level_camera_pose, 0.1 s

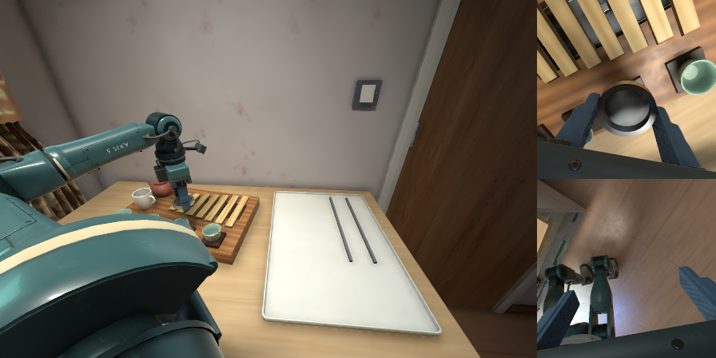R 456 154 -154, 0 100 0, 65 0 -76, 110. L -244 329 476, 1 100 0, 59 -1 -81, 58. Base. Head 50 29. Camera 1270, 0 48 88, 100 0 0
R614539212500600500565500424110 L439582369501600500559499419058 B500500500 E500500

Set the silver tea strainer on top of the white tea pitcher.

L428581376500600500559500419049
